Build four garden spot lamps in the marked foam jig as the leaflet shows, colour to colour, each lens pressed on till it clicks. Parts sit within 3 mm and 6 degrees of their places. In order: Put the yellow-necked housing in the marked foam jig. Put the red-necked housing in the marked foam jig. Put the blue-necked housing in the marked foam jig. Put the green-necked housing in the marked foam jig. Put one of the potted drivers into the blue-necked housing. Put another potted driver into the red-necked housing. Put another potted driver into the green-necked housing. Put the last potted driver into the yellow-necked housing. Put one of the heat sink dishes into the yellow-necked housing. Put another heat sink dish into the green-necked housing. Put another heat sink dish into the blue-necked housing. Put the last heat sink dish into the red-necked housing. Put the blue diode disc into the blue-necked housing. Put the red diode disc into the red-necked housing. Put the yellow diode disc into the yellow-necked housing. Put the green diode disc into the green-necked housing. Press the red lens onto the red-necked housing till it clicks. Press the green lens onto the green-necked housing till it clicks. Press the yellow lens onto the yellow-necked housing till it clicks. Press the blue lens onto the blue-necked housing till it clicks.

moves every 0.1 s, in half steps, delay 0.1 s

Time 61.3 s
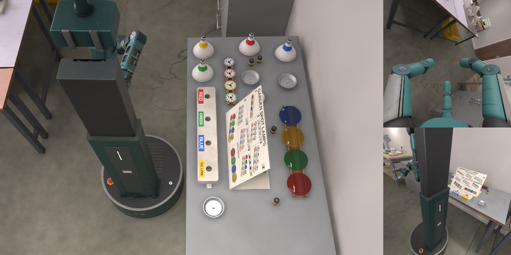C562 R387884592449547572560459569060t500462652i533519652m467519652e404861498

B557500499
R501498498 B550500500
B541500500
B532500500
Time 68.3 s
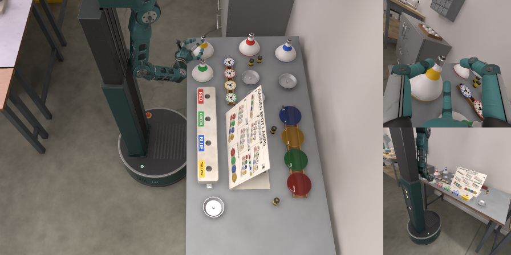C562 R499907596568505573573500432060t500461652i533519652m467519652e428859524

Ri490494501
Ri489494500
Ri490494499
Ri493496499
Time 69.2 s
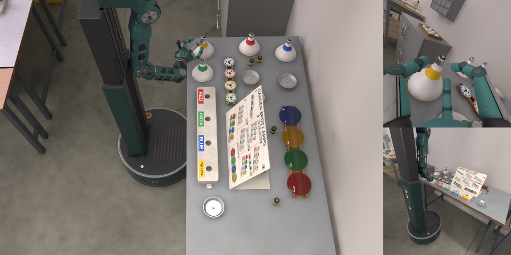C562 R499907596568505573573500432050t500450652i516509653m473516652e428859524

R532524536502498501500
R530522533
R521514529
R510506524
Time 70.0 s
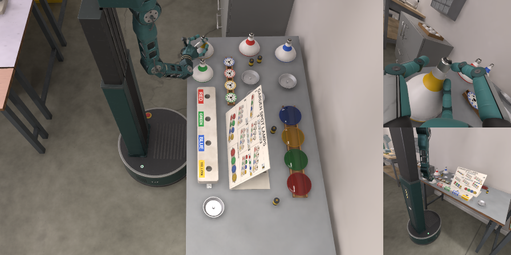C562 R507912606568505573573500432050t500450652i516509653m473516652e443861530

Rt500518500
Rt500514502
Rt500514502
Rt500515500
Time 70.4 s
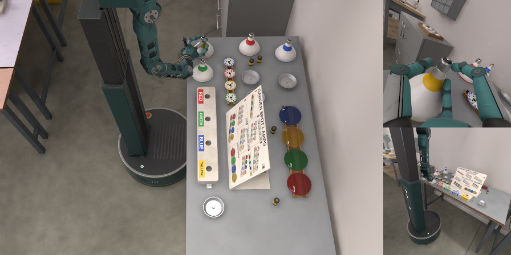C562 R507912606568505573573500432041t500462653i516509653m473516652e443861530

Rt500517498
Rt500518497
Rt500519496i499499499
Rt500521494i498499499m502499500
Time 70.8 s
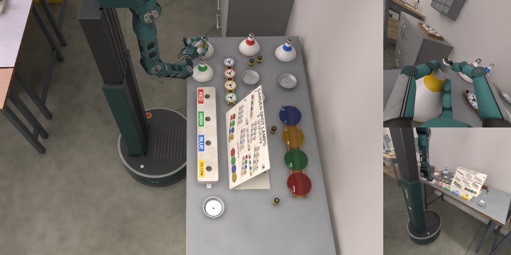C562 R507912606568505573574500432036t500472655i517510653m472516653e443861529

Rt500524491i496498498m503498500
Rt500528487i495497498m504498500
Ri493496497m505497499
Rt500528486i492495496m506497498
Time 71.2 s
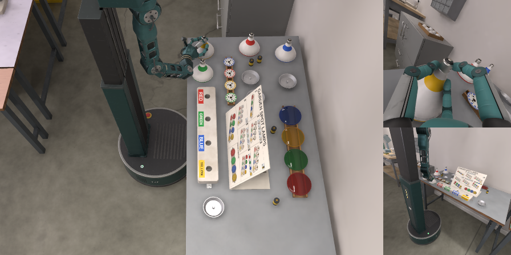C562 R507912606568505573574500432035t500474656i517510653m472516653e443861529

R500498500
R502480501499498504500
R506460502495498511500
R513456504489498526500
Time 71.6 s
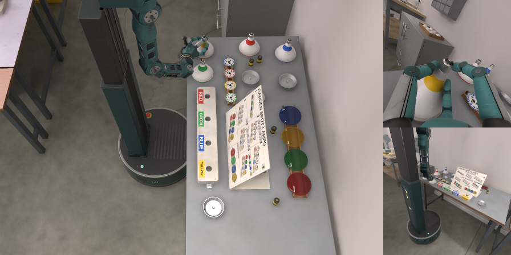C562 R507910606567507574574501433035t500474655i517510653m472516653e441861529

R521462506481496540500
R527468507474496549500
R533470509471500552500
R534474512469502554500
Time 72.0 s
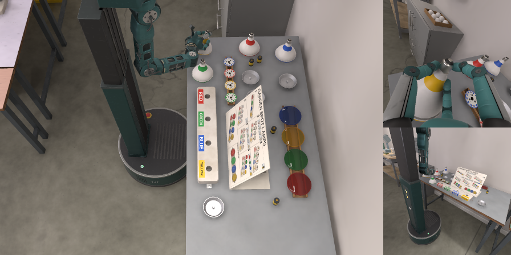C562 R512902608558539572573513433035t500474655i517510653m472516653e435860526

R530476512467504553500
R527474514465506552500
R525472513463506552500
R523472513463508552500
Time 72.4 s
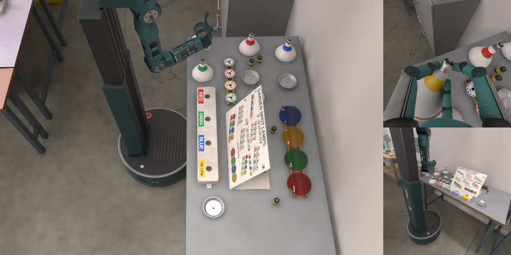C562 R518897610538574555564522427035t500474655i517510653m472516653e447861532

R523472513461508551500
R522470512459508549500
R519468514459510549500
R517468513458510548500
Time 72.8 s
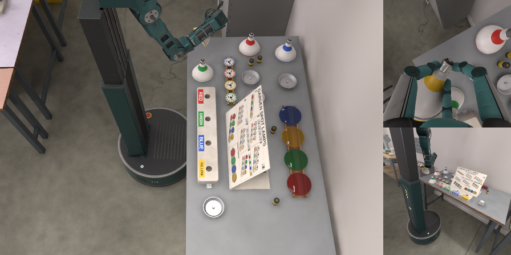C562 R522892612508596528551520417035t500474655i517510653m472516653e469856546

R516466511458510547500
R514464510459512545500
R512464510461512543500
R509470507470510535500
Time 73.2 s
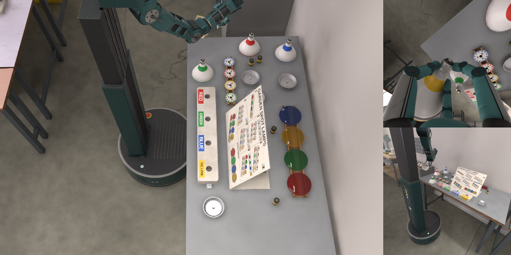C562 R525884614474597497539508408035t500474655i517510653m472516653e490843561

R505478504477506523500
R500488500489502511500
R498496499497502503500
hold
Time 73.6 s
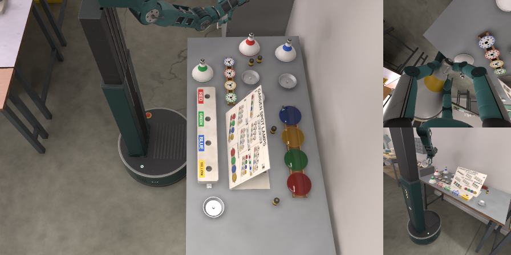C562 R525880614459590485535500406035t500474655i517510653m472516653e500830569

hold
R502502501
R502510501e502508501
R500522500e502522501
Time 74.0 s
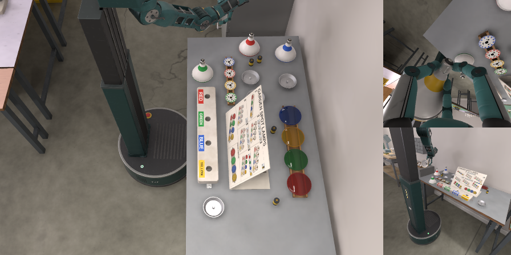C562 R525881614459590485534500406035t500474655i517510653m472516653e500830568

R498532499e502534501
R500542500e502536501
R500546500e502536501
R500542500e502536501
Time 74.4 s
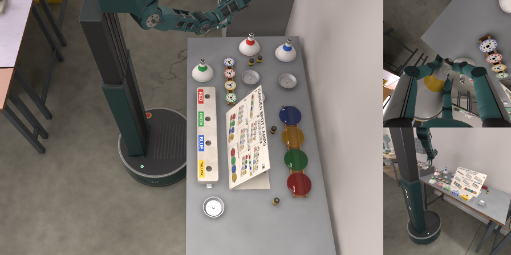C562 R525889614459590485534500406035t500474655i517510653m472516653e500837568

R500538500e502536501
R500534500e502536501
R500532500e502536501
R500536500e502536501
